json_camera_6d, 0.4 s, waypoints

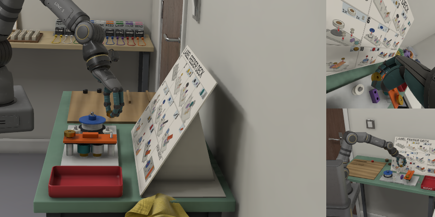R -135 7 1439, -5 95 30, 58 27 -76, 20, tips 13 21 104, 20 53 105, 5 53 106. Base. Camera 541, 5 -95 -29
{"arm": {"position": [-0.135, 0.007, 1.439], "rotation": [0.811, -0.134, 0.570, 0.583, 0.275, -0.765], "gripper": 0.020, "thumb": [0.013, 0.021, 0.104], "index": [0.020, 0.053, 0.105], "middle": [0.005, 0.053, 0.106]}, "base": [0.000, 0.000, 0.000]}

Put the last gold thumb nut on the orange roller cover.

{"arm": {"position": [-0.129, 0.037, 1.365], "rotation": [0.809, -0.134, 0.572, 0.585, 0.268, -0.765], "gripper": 0.006, "thumb": [0.013, 0.032, 0.101], "index": [0.019, 0.047, 0.104], "middle": [0.005, 0.047, 0.104]}, "base": [0.000, 0.000, 0.000]}
